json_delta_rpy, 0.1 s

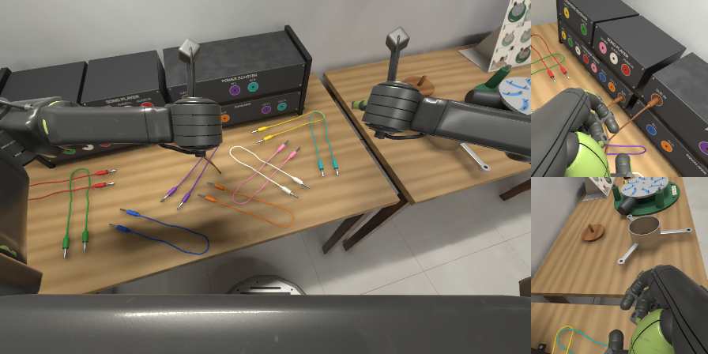R 524 -244 268, 70 24 -67, 17 -97 -17, 14, tips 17 27 106, 17 68 108, 6 44 74, -10 40 66, -22 39 59. L 488 150 272, 71 -24 -66, -17 -97 17, 14, tips 17 -26 106, 18 -67 108, 6 -43 75, -10 -40 66, -21 -39 60. Base. Head 0 58. Camera 94 -2 640, 52 0 -85, 0 -100 0

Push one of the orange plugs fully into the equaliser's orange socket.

{"base": {"forward": 0.1, "left": -22.6, "turn_left": -1.3}}
